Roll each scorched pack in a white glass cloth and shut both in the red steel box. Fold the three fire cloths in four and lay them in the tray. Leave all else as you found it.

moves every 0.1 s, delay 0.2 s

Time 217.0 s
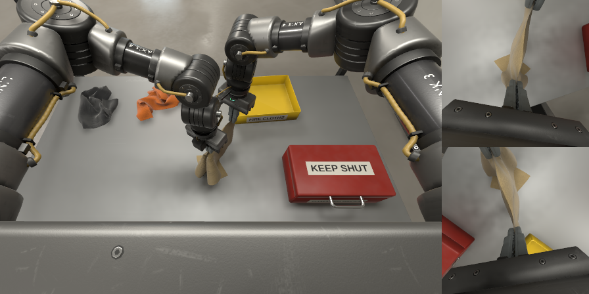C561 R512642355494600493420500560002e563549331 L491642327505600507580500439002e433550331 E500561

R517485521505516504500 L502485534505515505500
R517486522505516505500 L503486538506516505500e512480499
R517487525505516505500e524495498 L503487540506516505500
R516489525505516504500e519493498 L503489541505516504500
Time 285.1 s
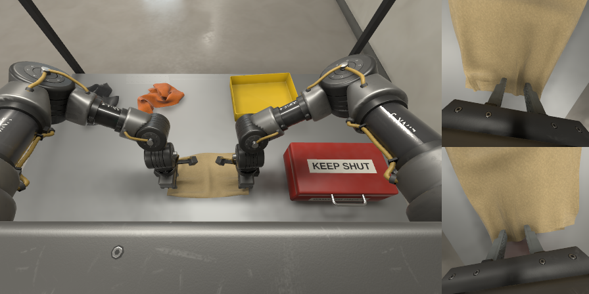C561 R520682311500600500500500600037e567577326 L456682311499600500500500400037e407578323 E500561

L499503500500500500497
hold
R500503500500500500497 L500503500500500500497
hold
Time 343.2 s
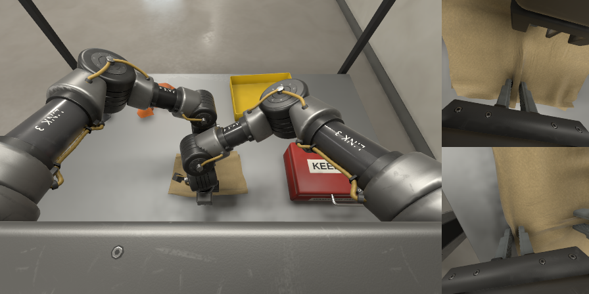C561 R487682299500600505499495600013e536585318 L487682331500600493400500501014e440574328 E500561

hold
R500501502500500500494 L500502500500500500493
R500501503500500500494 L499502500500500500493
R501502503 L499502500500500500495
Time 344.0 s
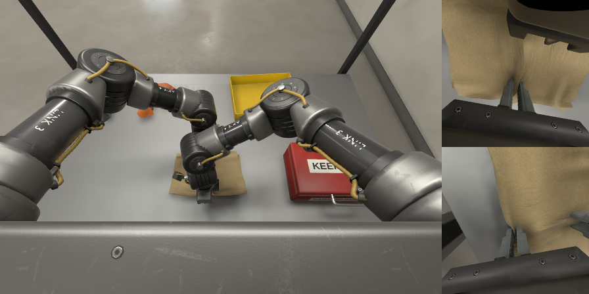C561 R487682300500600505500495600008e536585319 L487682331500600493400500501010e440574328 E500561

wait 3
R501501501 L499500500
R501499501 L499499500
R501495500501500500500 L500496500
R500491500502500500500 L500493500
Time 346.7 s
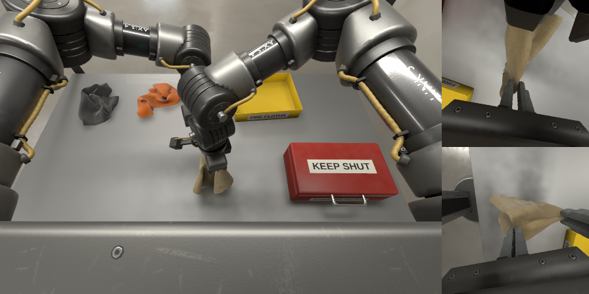C561 R494637310498600509474491596002e544542328 L486641338502600493403500474010e431547331 E500561

hold
hold
hold
hold
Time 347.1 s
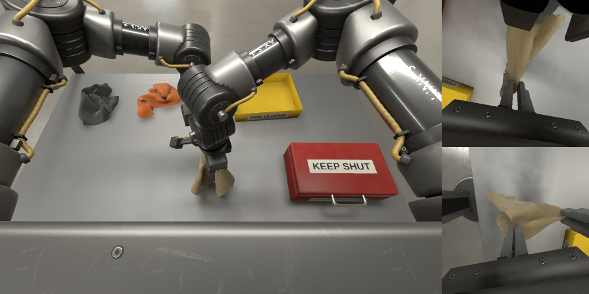C561 R494637310498600509475491596002e544542328 L486642338502600493403500474010e431547331 E500561

hold
hold
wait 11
R502498500500497500500 L501498500500498500500
R504495501500494500500 L501496499501495500500
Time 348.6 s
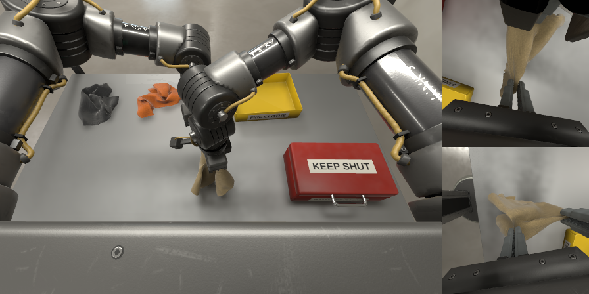C561 R494637310498600509475491596002e544542328 L486642338502600493403500474010e431547331 E500561

R508492503500490499500e507488501 L501492499501490499500e494494499
R511489504501487498500e506479499 L500489498501487498500
R514487505501484498500e508471498 L501487497501484498500
R514486506501482498500e511473498 L501487496501483498500
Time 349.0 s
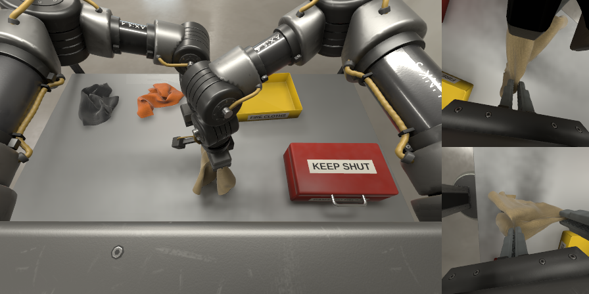C561 R497634311498600509463491592002e546538328 L487639338504600495407502463010e429546331 E500561

R515486507501482498500 L501487497501482498500
R515487507501482498500 L501487497501482498500
R515487507502482498500 L501487496502483498500
R515487508502482498500 L501487496502482498500e494487499
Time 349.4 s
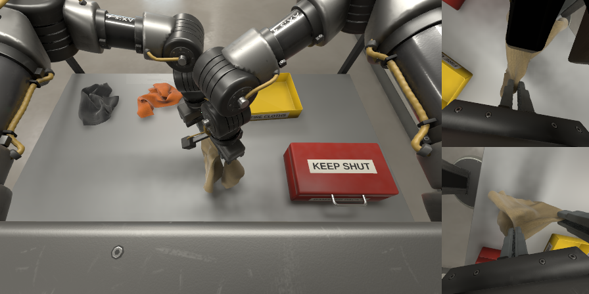C561 R503628314498599510442491581002e552529328 L487634337507600498419505442010e426544331 E500561

R515487508502482498500 L501488496501482498495e499483498
R515488508501483498500 L501489496501482498500e499485498
R516489508501483498500 L501489495501483498500
R516488509502483498500 L501488496502483498500
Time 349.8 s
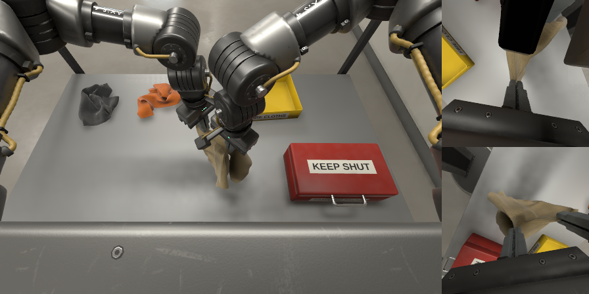C561 R508624316498599512426491566002e557525328 L487629336510599502433508426003e424540330 E500561

R515489509502482498500 L501490496501482499500
R515489509502482498500 L501490496502482500500
R516489510502483499500 L503490496502482500500e507487500
R517490510502483499500 L505490496502482500500e512480499
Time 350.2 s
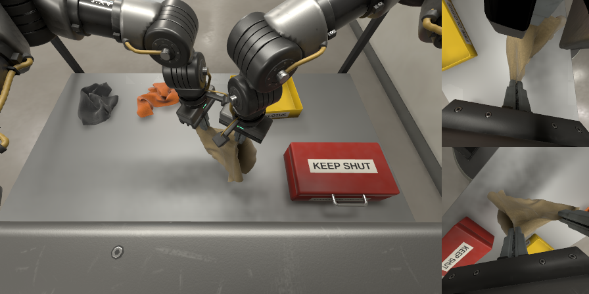C561 R514618320497599514410491543002e567520326 L488624334511599507455511411002e423536330 E500561

R518490511502483499500 L507490496502483501500e517481499
R518491511502482499500 L509492495502482501500e519487499
R518490512503483499500e529498495 L511491496503482501500
R518490512503483499500e530500495 L512492495502482501500e525485498
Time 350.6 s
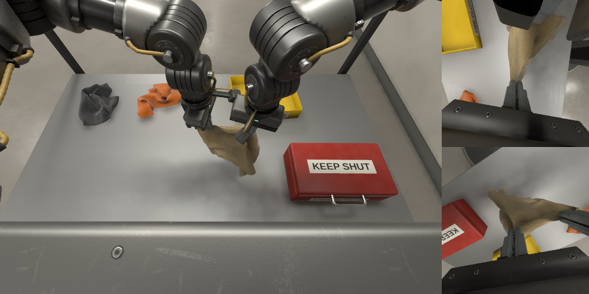C561 R520615325493599515403490520002e577518325 L491621332510599512478514404002e428531329 E500561

R518490513502483499500 L514491495502482501500e529480496
R518491513502483499500 L516492494502482501500e530482495
R518492513502483499500 L517492494502482501500e531487495
R517492514503483499500 L518492493502483501500e532486493
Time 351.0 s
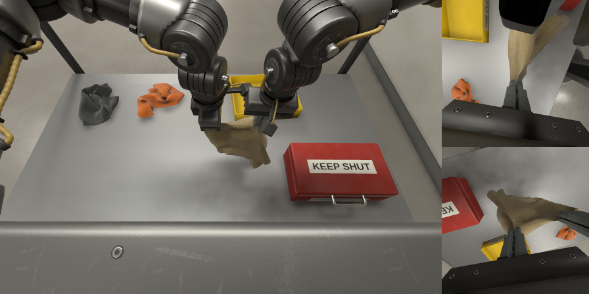C561 R526612329490598516400490499002e586518323 L497618330507598517499517401002e436526329 E500561

R517492515503483499500 L518492493502483500500e534481490
R516493513502484499500 L517494494502484500500
R513494511502488500500 L514495495502487500500
R508496508501493500500 L509497496501492501500
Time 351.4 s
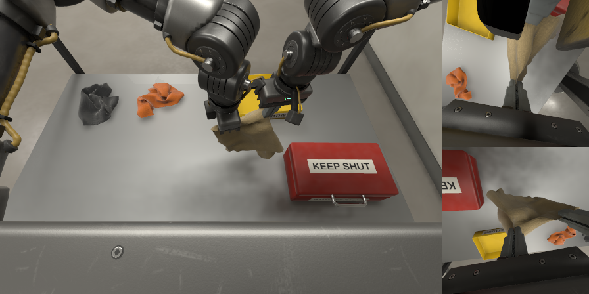C561 R533609334486598516404491472002e598517319 L505614328502598521525520405002e451519325 E500561

R504498505501497500500 L504499498500496501500
L500500499
hold
hold
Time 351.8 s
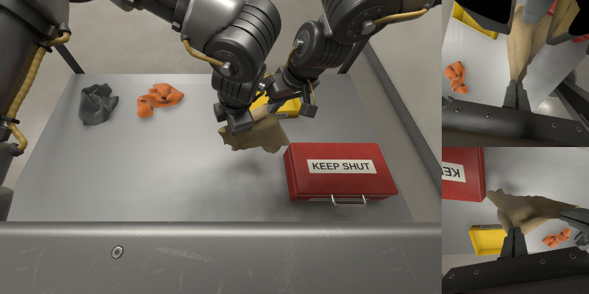C561 R535608336485597516407491465002e601518318 L507613327500597522532521408002e455518324 E500561

hold
hold
hold
hold
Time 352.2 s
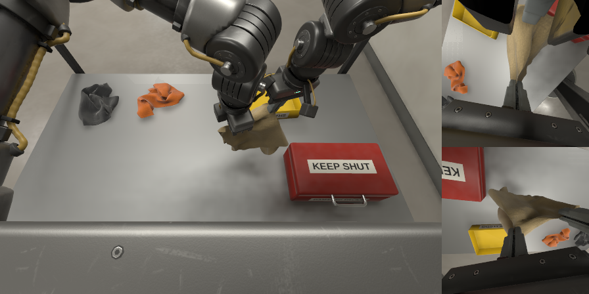C561 R535608336485597517407491465002e601518318 L507613327500597522532521408002e455518324 E500561

hold
B502500499
B511500492
B524500482
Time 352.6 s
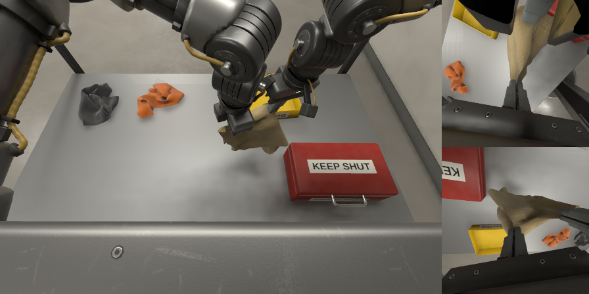C561 R535608336485597517407491465002e601518318 L507613327500597522532521408002e455518324 E500561

B538499470
R503503506 B549498461
R504503506 L501503505 B556498456
B559497455
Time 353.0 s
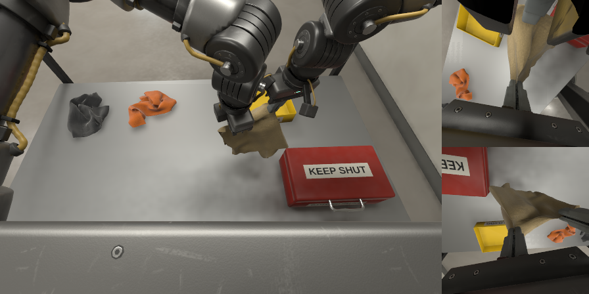C561 R535607336485597517407492465002e602518319 L508613327501597523532521408002e456518325 E500561

B558497456
B554498460
L499500497 B546498468
B535499474
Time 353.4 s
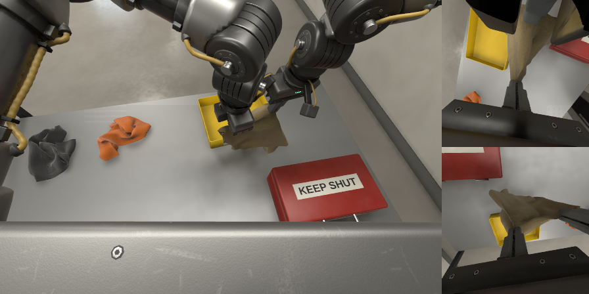C561 R535608336484597516407491465002e601518317 L507613327500598522532521408002e455518323 E500561

B521499484
R500499498
R499497495501501499500
L496498494
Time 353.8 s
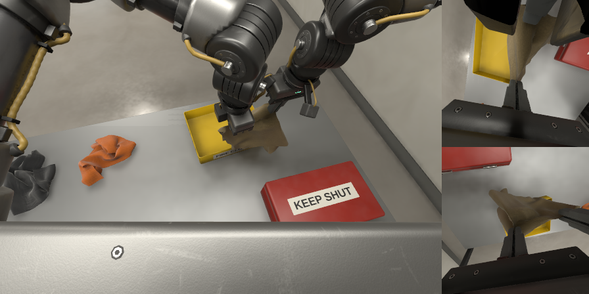C561 R535608335484597516407491465002e601518315 L507614326500598522532520408002e454518321 E500561

hold
hold
L500503503
hold
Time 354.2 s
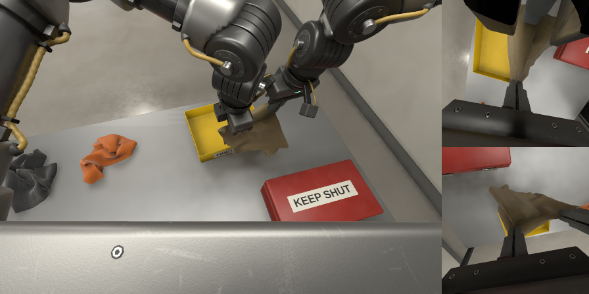C561 R535608336485597517407492465002e602518318 L507613327500597523532521408002e455518324 E500561

hold
hold
hold
hold
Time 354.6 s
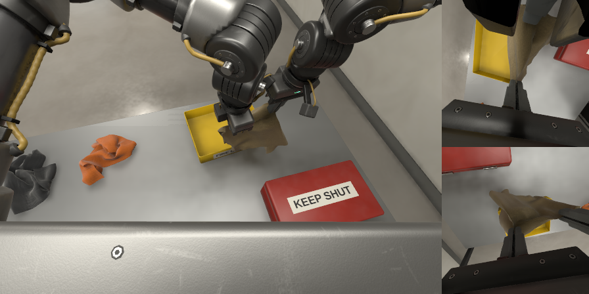C561 R535608336485597517407492465002e601518318 L507613327500597522532521408002e455518324 E500561

R500501501500500500500 L500500501500500500500
hold
L500500499
R500499499 B499500500
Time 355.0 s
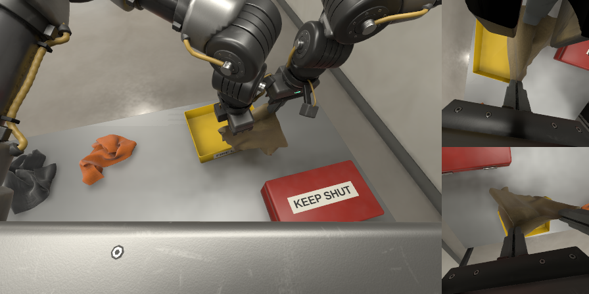C561 R535608336485597516407491464002e601518317 L508613327501597523533521408002e455518324 E500561

B493500505
B481500515
B467499525
R498497495 L497498494 B454499532
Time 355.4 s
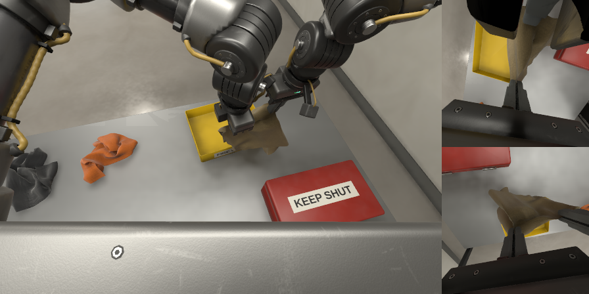C561 R535608336485597516407491464002e602518317 L508613327500597522532521408002e455518324 E500561

R497496493 L496497492 B446499537
B441498542
B441498545
B444498542
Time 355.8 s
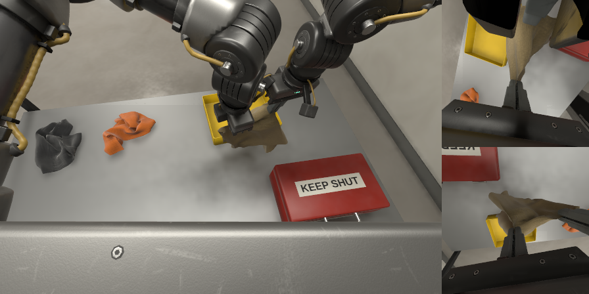C561 R535608336485597516407492465002e603518319 L508613327501597523532521408002e457518328 E500561

B452499536
B464499527
B477500517
R502501503 L501501503 B491500507
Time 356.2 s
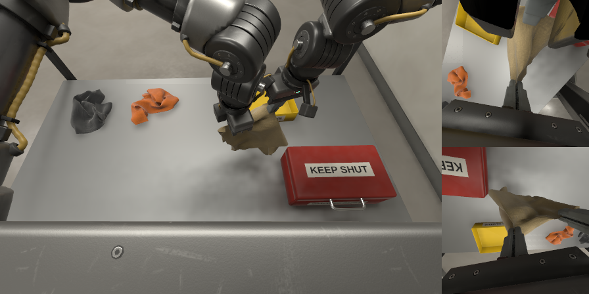C561 R534607336485597517407492465002e601518319 L507613327501597523532522408002e455518325 E500561

R503502505
hold
hold
hold
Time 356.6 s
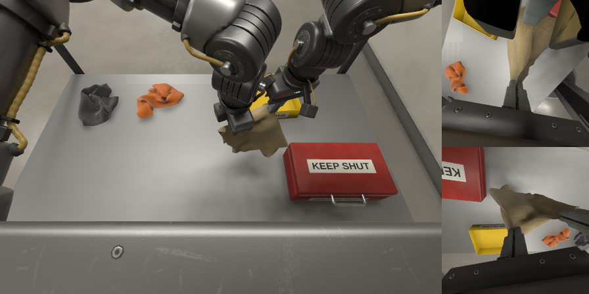C561 R534608336485597516407491465002e601518317 L507613327500597522532521408002e455518323 E500561

hold
hold
hold
hold
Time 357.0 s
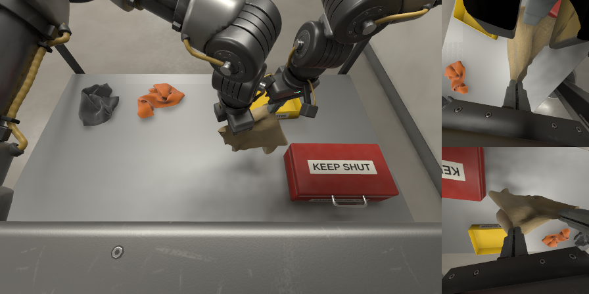C561 R535607336485597517407492465002e602518318 L508613327501597523532521408002e455518325 E500561

hold
hold
hold
hold
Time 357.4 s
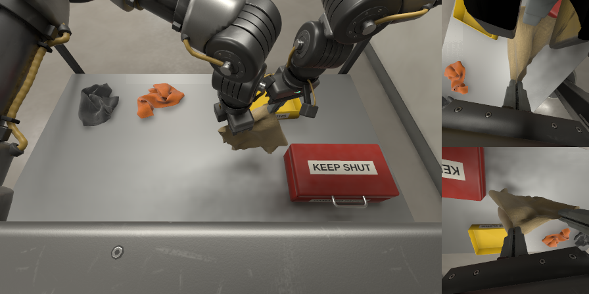C561 R534608336485597516407491465002e601518317 L507613327500597522532521408002e455518324 E500561

R495502502500502500500 L495502504500502500500
R489504504500503500500 L489504509500503500500
R480508508500506500500 L478509517500506500500
R472512511500509500500 L470512523500508500500
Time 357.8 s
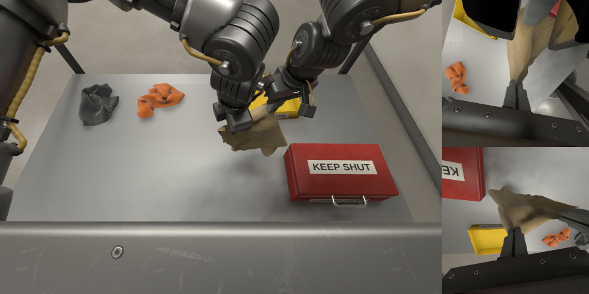C561 R532608337485597517406491466002e598518319 L505614328501597523530521407002e452519325 E500561

R468516513500511500500 L466516526500510500500
R469518515500511500500 L467518527500511500500
R475520515501511500500 L472520526500511500500
R481521515501512500500 L478521524500511500500
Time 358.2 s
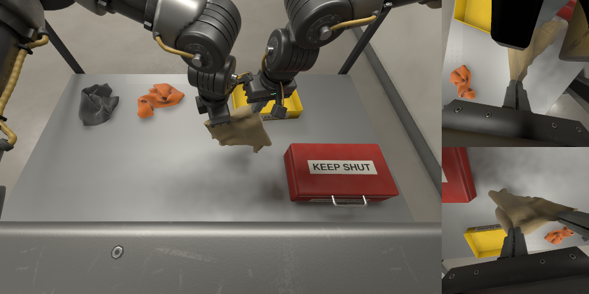C561 R522614342488598518403491479002e586523324 L494620338504597522518521404002e439523328 E500561

R487522515501512500500 L485522523500511501500e482515503
R491523516500511500500 L490524522500511501500e489516503
R495526517500507500500 L495526522500508500500e496518503
R498529519499504500500 L498529522499504500500
